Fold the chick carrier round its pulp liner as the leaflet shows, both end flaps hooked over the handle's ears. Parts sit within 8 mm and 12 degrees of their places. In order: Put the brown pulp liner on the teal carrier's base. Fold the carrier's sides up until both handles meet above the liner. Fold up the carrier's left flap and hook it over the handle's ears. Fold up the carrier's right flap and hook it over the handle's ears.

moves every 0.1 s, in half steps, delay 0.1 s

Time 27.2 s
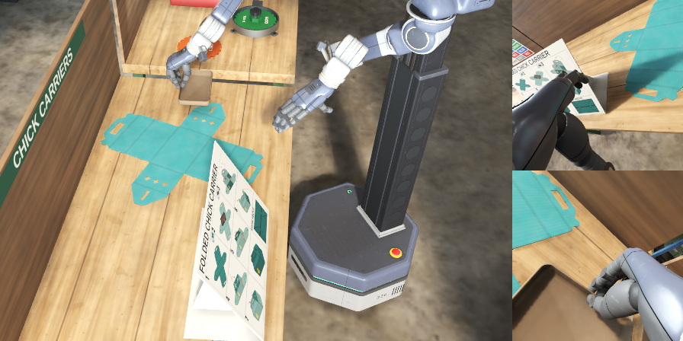C544 R444815686500600500400500497000t515537624i521551626m504551624r487549621l473549609e509723744 L539771587500600500592500540096t515536607i521371607m504369609r487369605l469375583e576763656

L470488495494508507500
L457482494490512508500e491506484
L442476495489516511500e491508478
L430472498487520512500e488506475
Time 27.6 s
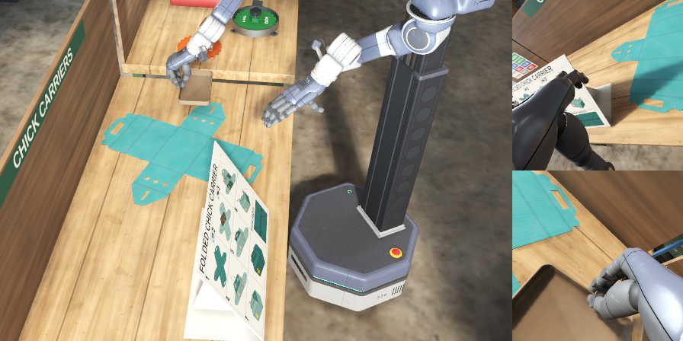C544 R444815686500600500400500497000t515537624i521551626m504551624r487549621l473549609e509724744 L530767586495600494594506533096t515536607i521371607m504369608r487369604l469375583e574763654

L420466500484522513500e487506473
L412464506482524514500e487508468
L404462513480528515500e488510464
L399464522480532515500e485510458
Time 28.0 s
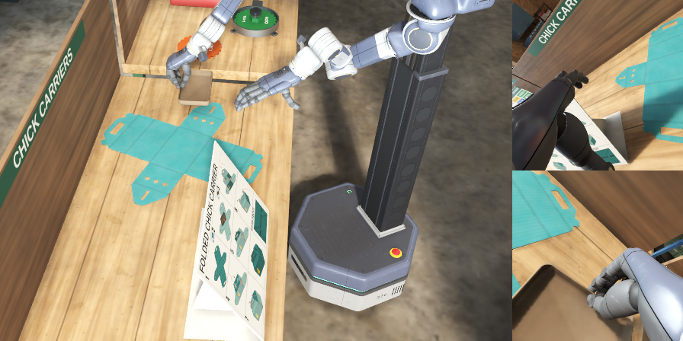C544 R444815686500600500400500497000t515537624i521551626m504551624r487549621l473549609e509723744 L511760587484597484597518514096t515536607i521370607m504369608r487369604l469375583e571764648

L397470529479534513500e486510456
L398478537479534511500e489510453
L401490544480534508500e492512447
L407506548483534505500e493512445
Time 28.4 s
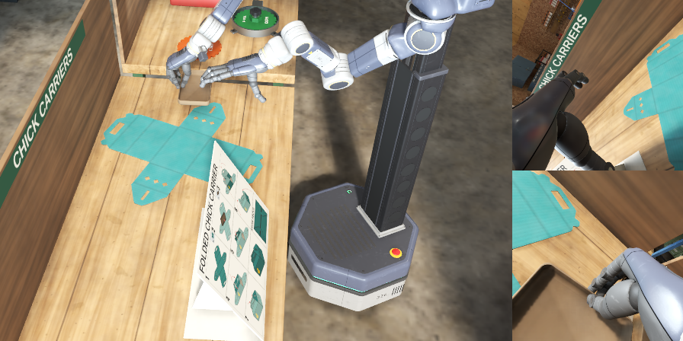C544 R444815686500600500400500497000t515537624i521551626m504551624r487549621l473549609e509723744 L487753594471592475595526485096t515536607i521370607m504369608r487369604l469375583e567765638

L414524550484534502500e494510442
L422542553487534499500e497510441
L435560552491530495500e500508442
L447572550495526493500e501506444
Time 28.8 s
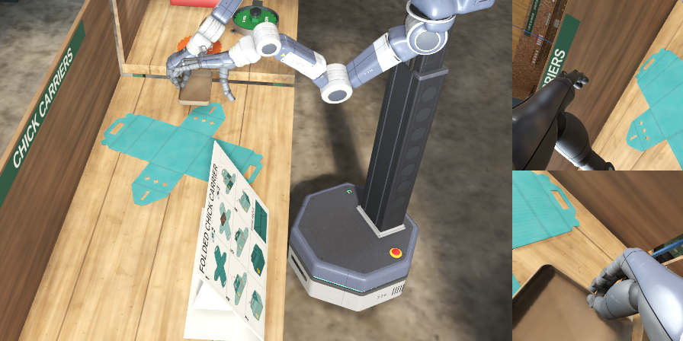C544 R444815686500600500400500497000t515537624i521551626m504551624r487549621l473549609e509723744 L468760606465590472589522459096t515536607i521370607m504369608r487369604l469375583e565767626

L458578550501522493500e502504445
L469582547507516491500e502502447
L481582542511510489500e502498452
L488580535514506488500e501496454
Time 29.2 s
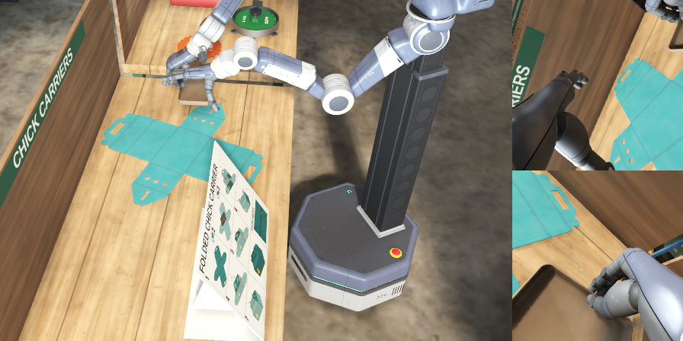C544 R444815686500600500400500497000t515537624i521551626m504551624r487549621l473549609e509723744 L460778617469592478583515447096t515536607i521370607m504369608r487369604l469375583e565768614

L496580528516502487500e502494456
L503580518518498486500e502494458
L509578507517494484500e502492462
L513574495516490485500e504492466
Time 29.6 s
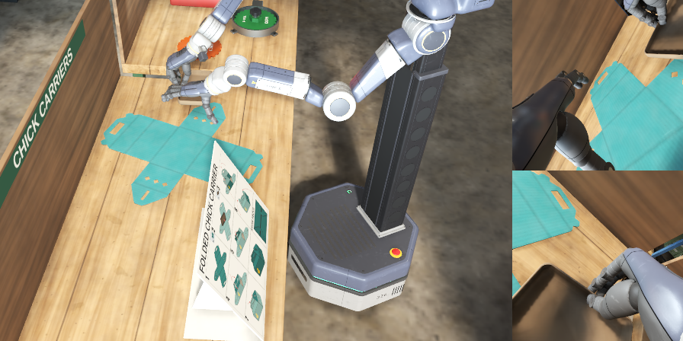C544 R444815686500600500400500497000t515537624i521551626m504551624r487549621l473549609e509723744 L460798622482598490585511449096t515536607i521370607m504369608r487369604l469375583e565766602

L514568486512488487500e504492468
L516564481510488487500e503494471
L516558476510486487500e503494475
L515550474508486488500e502494480
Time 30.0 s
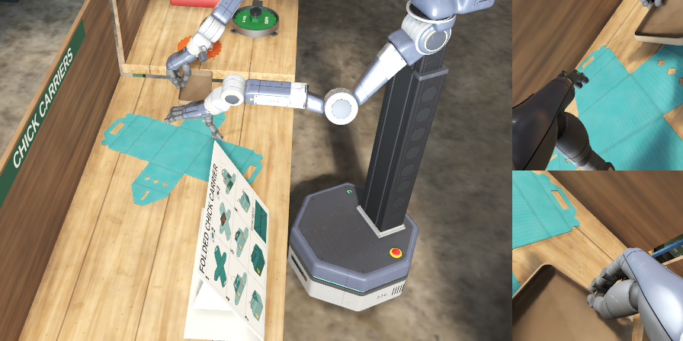C544 R444815686500600500400500496000t515537624i521551626m504551624r487549621l473549609e509724744 L463811619492600496590506457096t515536607i521370607m504369608r487369604l469375583e566765597

L514540475505488491500e503494481
Rt500512496 L513532480504490494500e503496486
L510522483503494497500e503496490
L509514490501496497500e500498496
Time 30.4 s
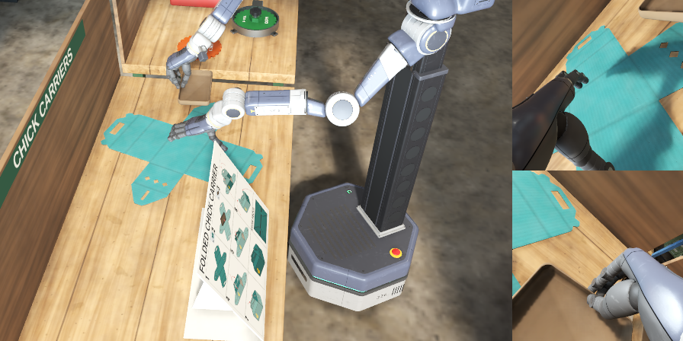C544 R444815686500600500400500497000t515537624i521551626m504551624r487549621l473549609e509723744 L465820614498600500594501465096t515536607i521370607m504369608r487369604l469375583e566764593

L504506494
hold
hold
hold
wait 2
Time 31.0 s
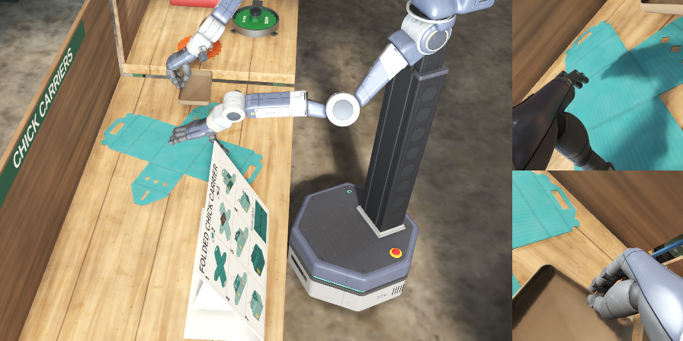C544 R444815686500600500400500497000t515537624i521550626m504551624r487549621l473549609e509723744 L466821613499600500594501467096t515536607i521370607m504369608r487369604l469375583e567764592

L504500500
hold
hold
L502504499
L504526498
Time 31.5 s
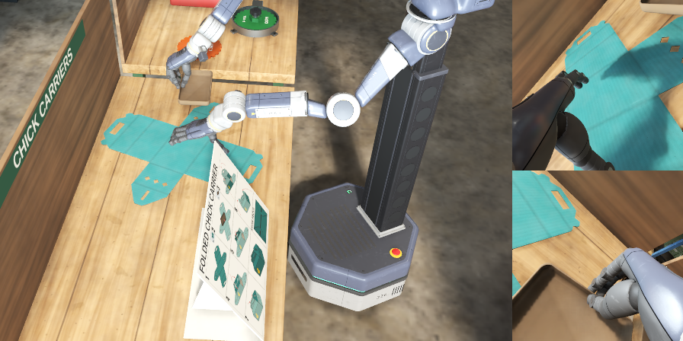C544 R444815686500600500400500497000t515537624i521550626m504551624r487549621l473549609e509723744 L466821613499600500594501467096t515536607i521370607m504369608r487369604l469375583e567764592

L504546498502500499500
L504544500
L503528501
L502518499
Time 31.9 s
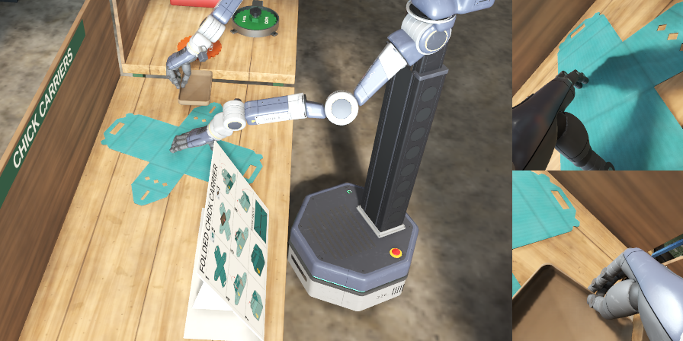C544 R444815686500600500400500497000t515537624i521550626m504551624r487549621l473549609e509723744 L466829613500600501594500467096t515536607i521370607m504369608r487369604l469375583e566764594

L502512499
L503508501
Lm500501500
R503500501 L510506504500498500500
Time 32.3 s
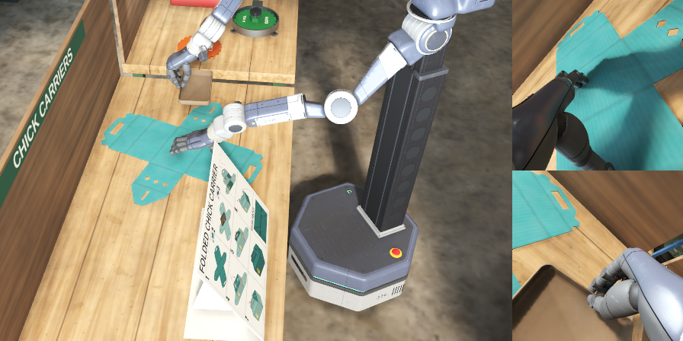C544 R445815686500600500400500497000t515537624i521550626m504551624r487549621l473549609e509723744 L466831613499600501594501467096t515536606i521370607m504369608r487369604l469375583e566764596

R504500500500502500500 L516506508
R507498501 L525504514499496498500
R509498501500502500500 L533504517499494498500t502500500
R513498501 L550506527500492500500
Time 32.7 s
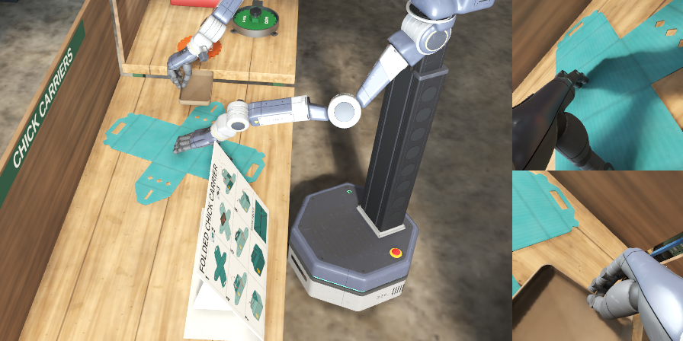C544 R445815686500600500400500498000t515537624i521550626m504551624r487549621l473549609e509723744 L469831615499600500595501469096t514536606i521370607m504369607r487369604l469375583e569767595

R520498502500502500500 L568506539500488500500t502500500m501502502
R525496503 L577506546502484499500
R525496503500502500500 L578504548502484499500t503500501e567544512
R525496503 L577506546499484498500m500503502e565540517
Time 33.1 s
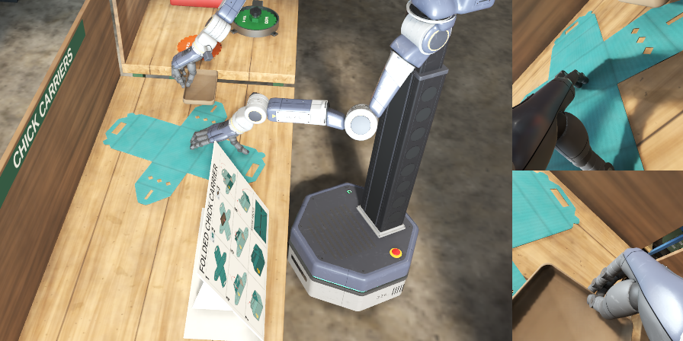C544 R449814687500600500400500499000t515537624i521550626m504551624r487549621l473549609e510723746 L483831623498600501598502478096t514537606i521370607m504368608r487369604l469375583e582777594

R525498503500502500500 L575506547499484498500
R527498502500502500500 L575506547499484498500
R527496502500502500500e503494507 L577506546499484498500t501499500m501503501
R527496502500502500500e502494506 L580506548502486499500
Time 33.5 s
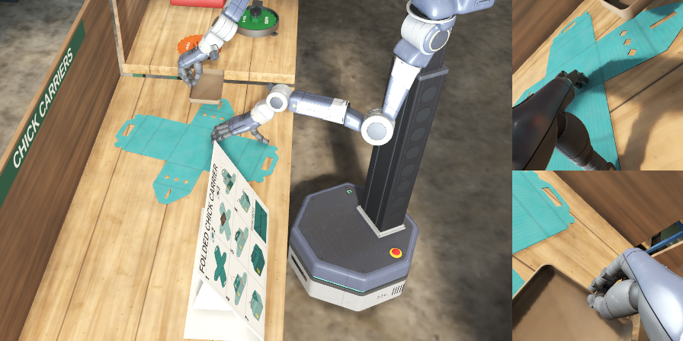C544 R455813687500600500400500501000t515537624i521550626m504551624r487549621l473549609e512723749 L498831632498600500599502490096t516537606i521370607m503369608r487369604l469375583e596785599

R525498503e502494506 L577506546502488499500
R527498502m500497499e506502510 L577504546499490498500m501503502
R527498502500502500500e506504510 L576504545499490498500
R522498502e502498506 L567504538
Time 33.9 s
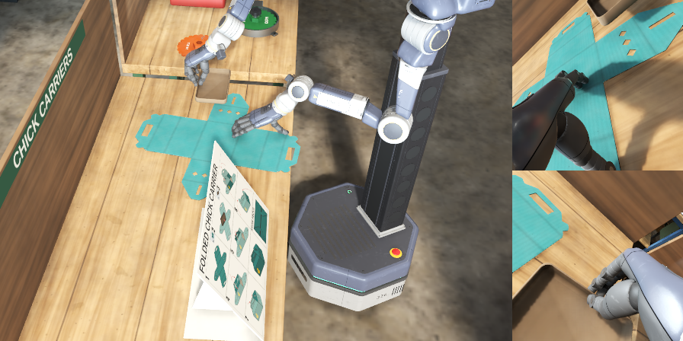C544 R460813688500600500400500502000t515537624i521550626m504551624r487549621l473549609e513722751 L514831642498600500600502498096t516536606i521370607m504370608r487369604l469375583e611789607

R520498502 L558504531t499500501
R518496501 L550504527499498498500t499500500
R515498500500502500500 L544504523
R511500500 L529504514
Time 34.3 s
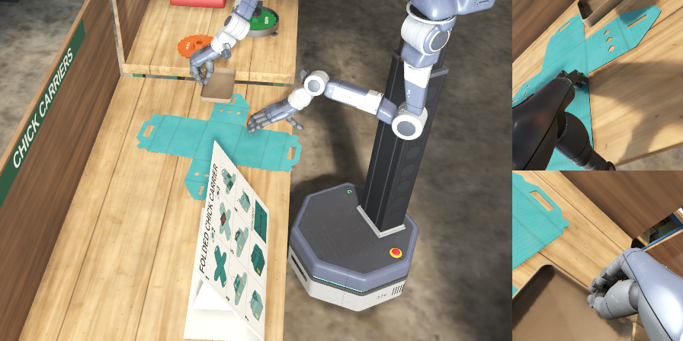C544 R464812688500600500400500502000t515537624i521550626m504550624r487549621l473549609e514722752 L526831648498600500600502501096t516536606i521370607m504369608r487369604l469375583e623791614

R504500500 Lm500504502
hold
L504502500
hold
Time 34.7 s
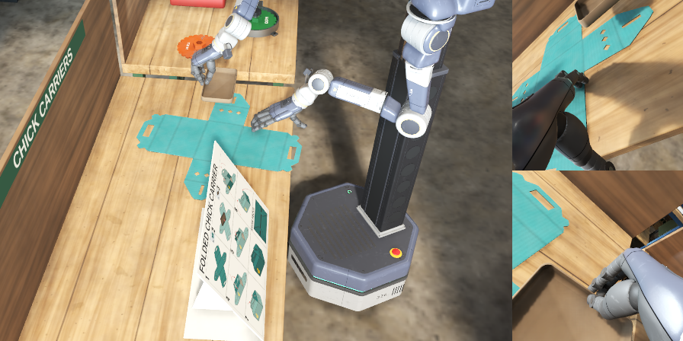C544 R465812688500600500400500503000t515537624i521550626m504550624r487549621l473549609e514723752 L528831649498600500600502501096t515536606i521370607m504369608r487369604l469375583e626791616

Lm500504502
L499492498
L494470496m500505502
L472464483501502497500m500501501
L440480470502506499500m500498499
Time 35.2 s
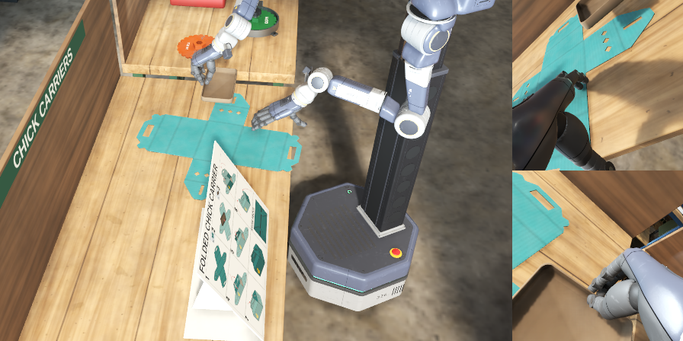C544 R465812688500600500400500503000t515537624i521550626m504550624r487549621l473549609e514723752 L527828649498600500600502501096t515536606i521370607m504373609r487369604l469375583e624791614

L418494458500508500500m500497499
L410498454500508500500m500497499
L411498456500510500500
L413498456501512502500e419468455
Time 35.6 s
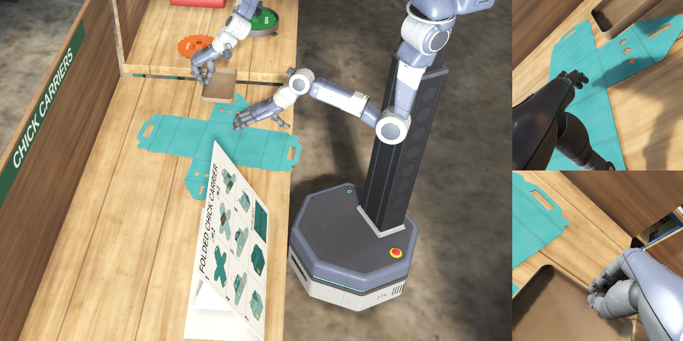C544 R465812688500600500400500503000t515537624i521550626m504550624r487549621l473549609e514722752 L511826641500600500600500496096t515536606i521370607m504370609r487369604l469375583e607789605

L413500456501512502500
L412500454501510502500
L427508465501508502500
L459524478499506503500
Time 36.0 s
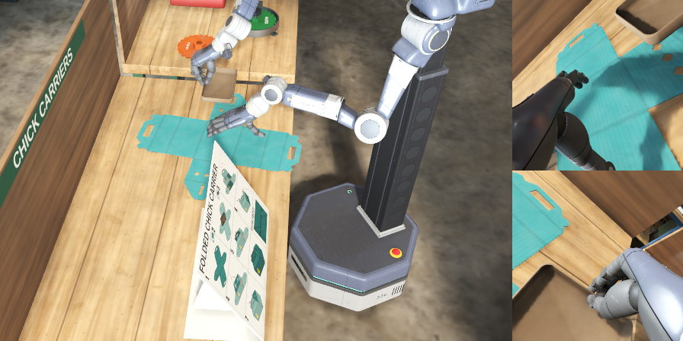C544 R465812688500600500400500503000t515537624i521550626m504550624r487549621l473549609e514722752 L491825632500600501599500487096t515536606i521370607m504370609r487369604l469375583e588781597

L485530491
L499524498
L506514504
Rt501511497m501497498r500499500 L515506509500498500500
